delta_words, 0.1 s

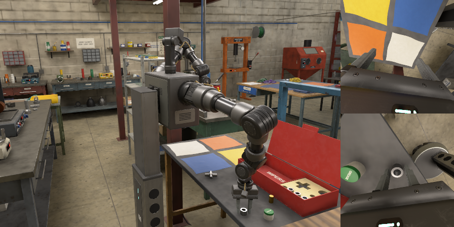R 324 752 1092, -1 100 0, -100 -1 7, 40. L 232 452 1865, 0 100 0, -93 0 -37, 110. Base. Camera 773, -1 25 97, 100 3 0

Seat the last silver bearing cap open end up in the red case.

R left 1 down 3 tipaway 0 L left 1 B500500500
